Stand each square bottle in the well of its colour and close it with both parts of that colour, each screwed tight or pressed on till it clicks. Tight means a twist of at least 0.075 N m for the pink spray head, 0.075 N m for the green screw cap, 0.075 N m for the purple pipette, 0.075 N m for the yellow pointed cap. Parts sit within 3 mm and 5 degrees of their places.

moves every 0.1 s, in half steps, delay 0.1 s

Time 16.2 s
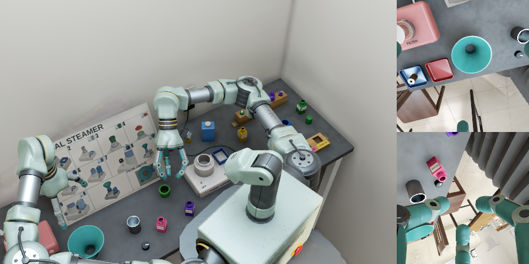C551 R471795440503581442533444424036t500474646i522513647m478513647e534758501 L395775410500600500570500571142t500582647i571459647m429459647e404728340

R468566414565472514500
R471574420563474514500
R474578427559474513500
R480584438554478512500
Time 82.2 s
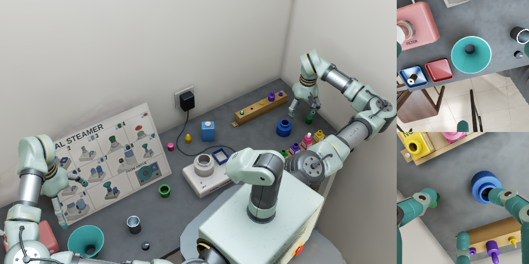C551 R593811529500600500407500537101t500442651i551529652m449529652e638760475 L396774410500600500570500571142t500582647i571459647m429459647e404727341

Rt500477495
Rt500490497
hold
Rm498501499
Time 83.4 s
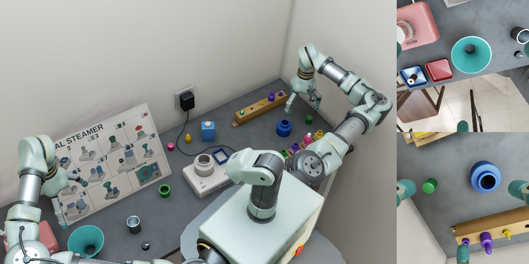C551 R591808537500600499403500523108t500435647i553531647m448530647e633755481 L396774410500600500570500571142t500582647i571459647m429459647e404727341

R485498549502454500500t500507500i490494500m510494500
R485500549502452500500t500508500i490494500m510494500
R484502551502452500500t500508500i490494498m510494496
R486504551502452500500t500509500i490494493m510494492
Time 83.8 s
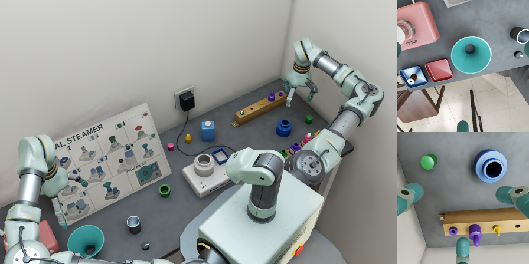C551 R588809546500600500400500497082t500445647i540523646m461523646e627751487 L396774410500600500570500571142t500582647i571459647m429459647e404727341

R484504551502454500500t500509500i490494490m511494488
R485506549500454500500t500509500i489494489m511494490
R485508549500454500500t500512493i490494492m510494494
R485510547500452500500t500512489i491495496m509495498
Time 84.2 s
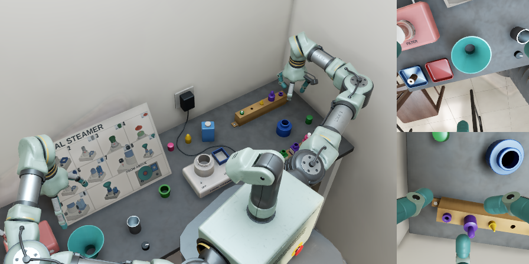C551 R586810554500600499404500472052t500458645i527515634m474515634e620748492 L396774410500600500570500571142t500582647i571459647m429459647e404727341

R485512547502452500500t500512487i492496498m505497499
R485516547502452500500t500510492m504498499
R487518547502454500500t500508497
R489522544502456500500t500506499i499499500
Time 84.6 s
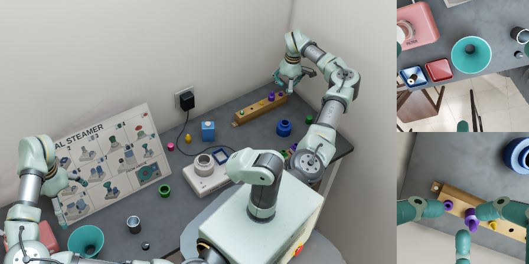C551 R584813561500600499413500450034t500471633i519512632m480512633e613747496 L396774410500600500570500571142t500582647i571459647m429459647e404727341

R488526540502458500500t500505500
R489532534502466500500t500499501
R492540526500476500500t500503500
R495548517500486500500
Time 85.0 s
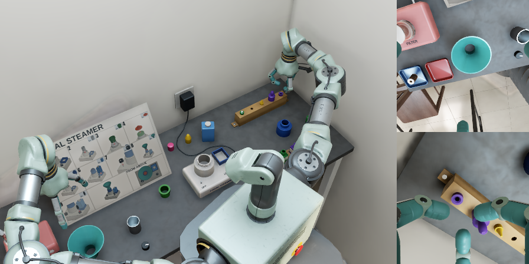C551 R582819569500600499427499431030t500475633i519511632m481511632e602749502 L396774410500600500570500571142t500582647i571459647m429459647e404727341

R497554509
R500548502
R500530498
hold
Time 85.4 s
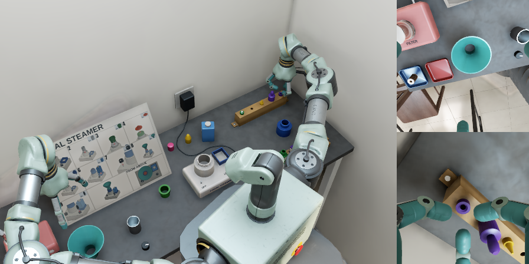C551 R581827571500600499429499429028t500478633i519511632m481511632e598753503 L396774410500600500570500571142t500582647i571459647m429459647e404727340

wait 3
R501496496
hold
R501496494
hold
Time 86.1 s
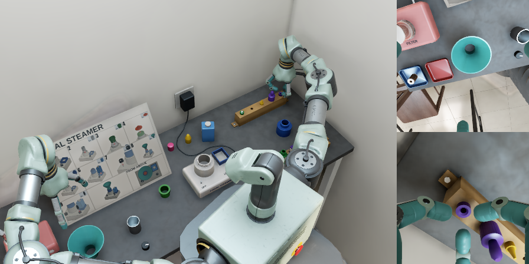C551 R581828570500600499429499429028t500478633i519511632m481511632e598753503 L396774410500600500570500571142t500582647i571459647m429459647e404727341

hold
hold
R501504496502500500500
R501514496
R501522494
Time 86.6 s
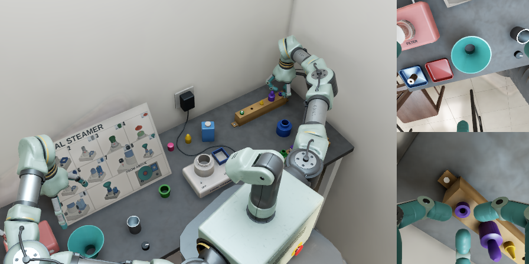C551 R581828570500600500429500429028t500478633i519511632m481511632e599753503 L396774410500600500570500571142t500582647i571459647m429459647e404727341

R499524494502500500500
R499516496
R499508496
hold
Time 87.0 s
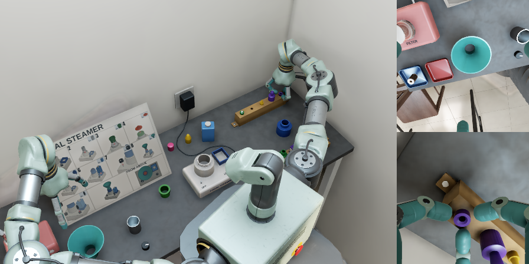C551 R581832570500600500429500429028t500478633i519511632m481511632e598755503 L396774410500600500570500571142t500582647i571459647m429459647e404727341

Rt500504500i497498500m503498500
Ri496498500m504497500
Rt500504500i496498500
Rt500504500i496498500m504498500
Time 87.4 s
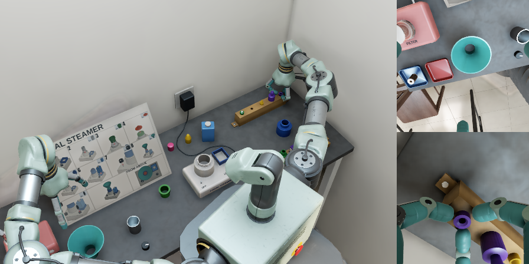C551 R581833570500600501429500429022t500481633i516509632m484509632e598755503 L396774410500600500570500571142t500582647i571459647m429459647e404727341

Rt500504500i496498500m504498500
Rt500504500i496497500m504498500
Rt500499500i498499500m499500500
Rt500502498i496498497m504497497
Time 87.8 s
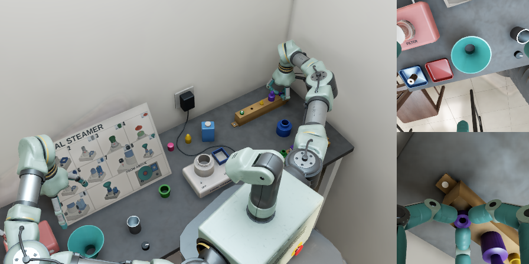C551 R581833570500600501429500429015t500484633i513508633m486508633e598755503 L396774410500600500570500571142t500582647i571459647m429459647e404727341

Rt500506496i493496494m508495494
Rt500506496
Ri494496496
hold
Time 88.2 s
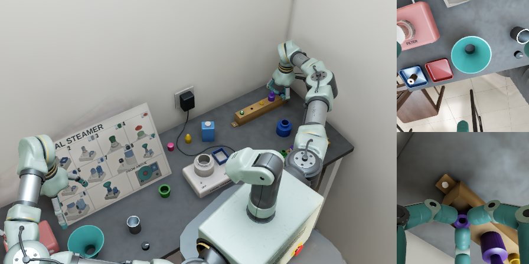C551 R581833570500600500429500429014t500485632i512507632m487507632e598755503 L396774410500600500570500571142t500582647i571459647m429459647e404727341

hold
hold
R499474496
R499452496500500502500
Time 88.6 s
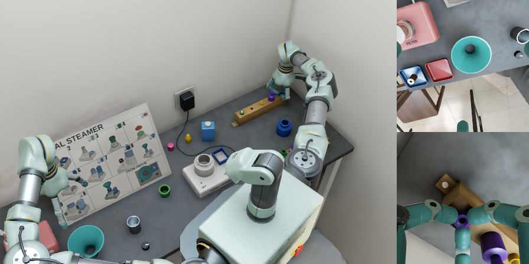C551 R581833570500600500429500429014t500485632i512507632m487507632e599755503 L396774410500600500570500571142t500582647i571459647m429459647e404727341

R499430494
R500422486498498502500e515460494 Le501500506
R502426459498494500500
R505438426500488500500
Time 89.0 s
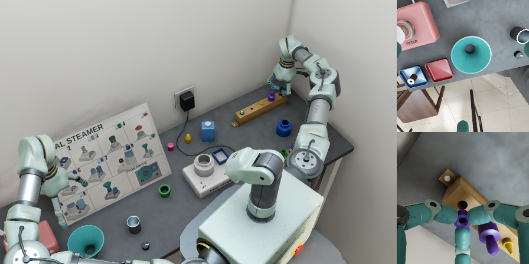C551 R581823569499600500430500429014t500485632i512507632m487507632e603749502 L396774410500600500570500571142t500582647i571459647m429459647e404727340

R509452391500482500500
R509464365500476500500
R511472350498474500500t500506497i492495495m508495495
R508480345498472500500t500507496i491494494m510495494
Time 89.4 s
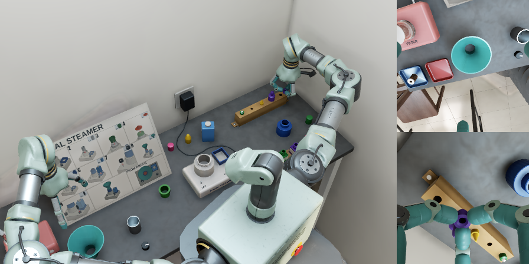C551 R583815553499600501437500422014t500485632i512507632m487507632e622750491 L396774410500600500570500571142t500582647i571459647m429459647e404727341

R508486345498472500500i491494493
R508494345498472500500
R509500343498470500500
R510508345498470500500e564548419
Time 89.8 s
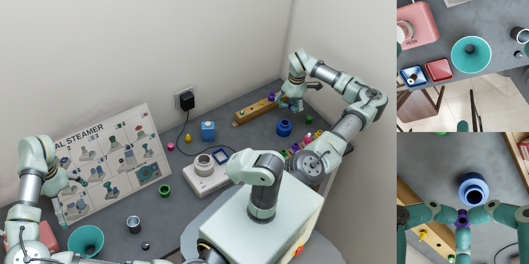C551 R584814529499600501450500414013t500485632i512507632m487508632e637758477 L396774410500600500570500572142t500582647i571459647m429459647e404727341

R510520349498472500500
R508530361498474500500
R507540392498480500500
R504544424t500506496i492495494m508495494
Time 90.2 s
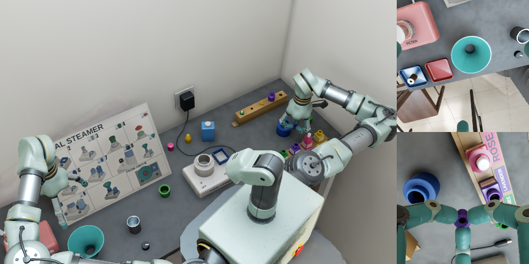C551 R586817506499600500464500407013t500485632i512507632m487508632e645764465 L396774410500600500570500571142t500582647i571459647m429459647e404727341

R502532459500494500500t500505497i494496496m506496496
hold
R501504494
hold
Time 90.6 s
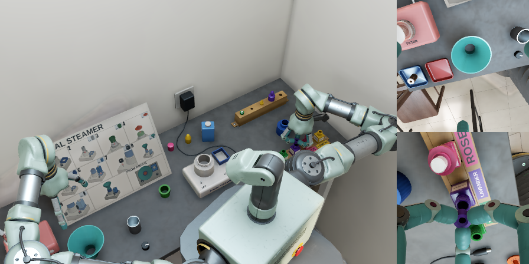C551 R586822499499600500467500405014t500485632i512507632m487507632e647766462 L396774410500600500570500571142t500582647i571459647m429459647e404727341

hold
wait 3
R500498500
hold
hold
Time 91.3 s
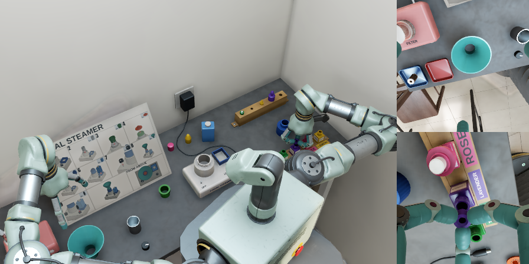C551 R586823499499600500467500405014t500485632i512507632m487507632e647766461 L396774410500600500570500571142t500582647i571459647m429459647e404727341

hold
hold
R504502497
R504508497
R504514497500500498500
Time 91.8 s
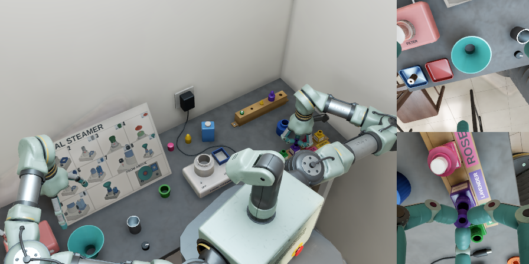C551 R587823499499600500467500405014t500485632i512507632m487507632e647766461 L396774410500600500570500571142t500582647i571459647m429459647e404727341

R502518498
R502518498
R502516498e500510500
R502510498
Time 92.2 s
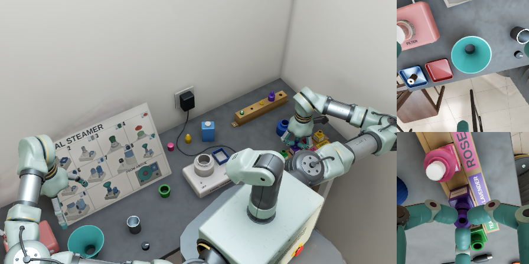C551 R587827499500600500467500405014t500485632i512507632m487507632e647766462 L396774410500600500570500571142t500582647i571459647m429459647e404727341

hold
Ri493495495m506495496
Rt500506496i492495494m507495495
Rt500507496i491494494m509494494
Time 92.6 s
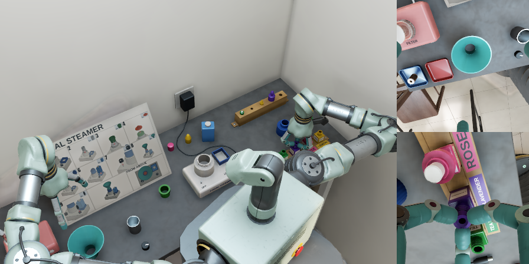C551 R587827499500600500467500405014t500485632i512507632m487507632e647767461 L395774410500600500570500571142t500582647i571459647m429459647e404727341

hold
Rt500504498i495497497m505497497
Rt500500501i499500500m501500500
Rt500498500i501501500m499501500
Rt500497500i503501500m498501500
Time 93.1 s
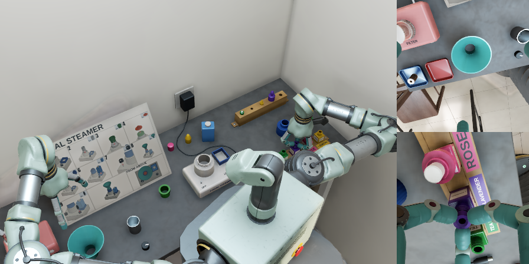C551 R587827499500600500467500405015t500484632i513508632m486508632e647767461 L395774410500600500570500571142t500582647i571459647m429459647e404727341

Rt500497500i503501500m497501500
Rt500498500
Ri502501500
Rm499501500
R499488496
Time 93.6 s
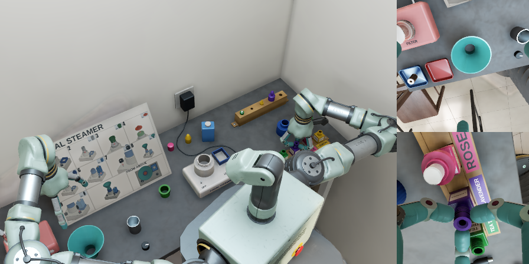C551 R587827499500600500467500405022t500481632i516509632m483509632e647767461 L396774410500600500570500571142t500582647i571459647m429459647e404727341

R500472498i501501501
R500464498t500505501i496498501m504498501
Ri496498501
Rt500505500i496498500m504498500
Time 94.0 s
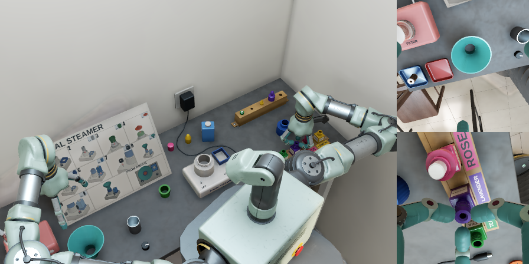C551 R587824499500600500467500405018t500483633i515508633m485509633e647766461 L396774410500600500570500571142t500582647i571459647m429459647e404727341

Rt500504500i495497500m505498500
Rt500504500i495497500m505498500
Rt500504500i495497500m505497500
Rt500505500i495497500m505497500
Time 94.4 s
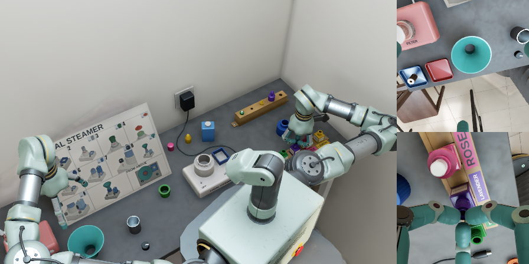C551 R587823499500600500467500405005t500489633i509505633m491506633e647766462 L396774410500600500570500571142t500582647i571459647m429459647e404727341

Rt500505500i495497500m505497500
Rt500505500m504497500
Rt500503498i496498497m504497497
R500500498t500504497i495497496m505497496
R500506498i494497496
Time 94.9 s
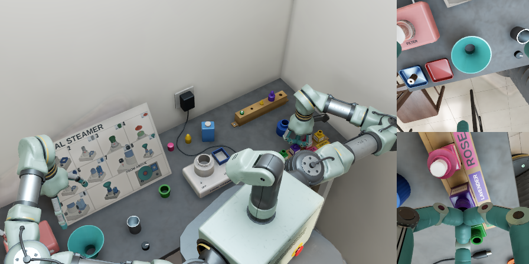C551 R587823499500600500467500405000t500493634i507504634m493504634e647766462 L396774410500600500570500571142t500582647i571459647m429459647e404727341

R500514498
R500518498
R502520498
R502526498
